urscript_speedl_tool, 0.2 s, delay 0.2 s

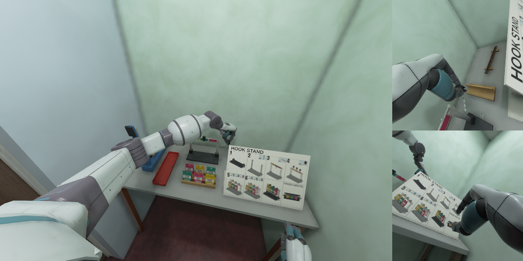R 358 621 229, 35 51 79, 20 -86 47, 15, tips 21 33 153, 23 83 154, 8 54 93. L 227 538 737, 12 98 16, -86 19 -47, 0, tips 22 -43 153, 24 -71 155, 9 -55 79. Base. Head 23 32. Camera 744, 0 53 85, 100 0 0

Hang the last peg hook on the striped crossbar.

speedl(in_tool([0.000, 0.000, 0.000, 0.00, 0.00, 0.00]), a=5) # right
rq_move(222) # right
set_thumb([0.000, 0.000, 0.000]) # right
set_index([0.000, 0.000, 0.000]) # right
set_middle([0.000, 0.000, 0.000]) # right
speedl(in_tool([-0.049, 0.008, -0.059, -0.06, -0.04, -0.76]), a=5) # left
rq_move(255) # left
set_thumb([0.000, 0.000, 0.000]) # left
set_index([0.000, 0.000, 0.000]) # left
set_middle([0.000, 0.000, 0.000]) # left
set_base([0.000, 0.000, 0.00])
set_head([0.00, 0.00])
